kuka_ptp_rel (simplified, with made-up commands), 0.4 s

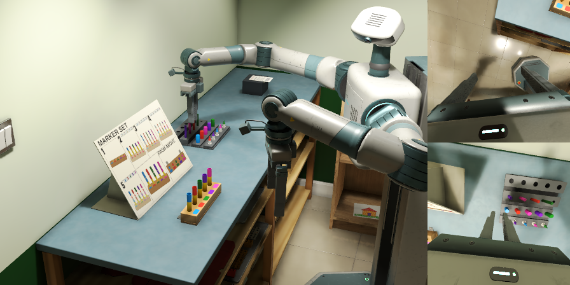R joints 89 54 -84 83 -91 95 -127, 659 -434 937, 0 1 -100, -41 -91 -1, 22. L joints 143 74 -123 117 110 -100 41, 445 452 1082, 0 0 -100, 0 -100 0, 128. Torso joints 653. Base. Camera 655 1699 1836, -3 -90 -43, -100 4 0

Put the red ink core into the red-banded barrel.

R: PTP_REL {A1 -1.09, A2 3.47, A3 0.39, A4 -9.20, A5 -1.09, A6 -0.64, A7 -13.22}
